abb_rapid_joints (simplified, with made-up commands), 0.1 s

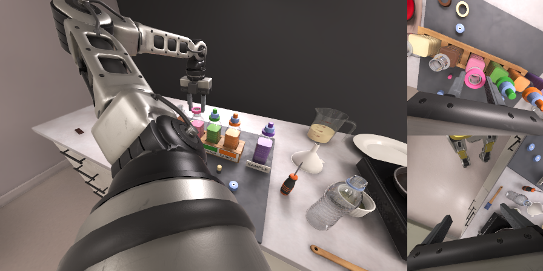R joints 137 26 -96 97 -47 100 -108, 340 -71 381, 0 0 -100, 0 100 0, 110. L joints 43 128 -59 96 -64 79 30, 188 610 200, -1 -1 -100, 83 -55 0, 43. Torso joints 474. Base. Head 74 37. Camera 64 84 462, 22 77 -60, 96 -28 0
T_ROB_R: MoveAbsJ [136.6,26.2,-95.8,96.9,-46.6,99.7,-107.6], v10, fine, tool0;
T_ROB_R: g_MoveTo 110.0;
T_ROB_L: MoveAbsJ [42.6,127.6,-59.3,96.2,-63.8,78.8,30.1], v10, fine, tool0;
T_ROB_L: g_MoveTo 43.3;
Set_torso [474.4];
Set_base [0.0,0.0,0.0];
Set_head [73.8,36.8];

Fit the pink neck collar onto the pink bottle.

T_ROB_L: MoveAbsJ [42.8,127.1,-61.2,96.9,-64.5,76.7,30.4], v80, fine, tool0;
T_ROB_L: g_MoveTo 33.4;
Set_head [73.6,36.8];
